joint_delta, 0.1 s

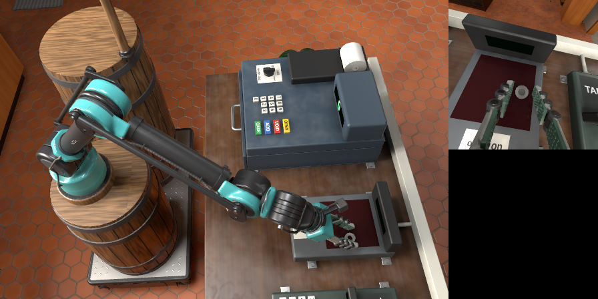R joints -64 40 116 21 53 147, 534 799 69, 0 67 -75, 100 0 0, 40. Camera 937 561 1156, -54 -7 -84, 2 100 -10

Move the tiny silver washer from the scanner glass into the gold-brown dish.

R500503505500499500500
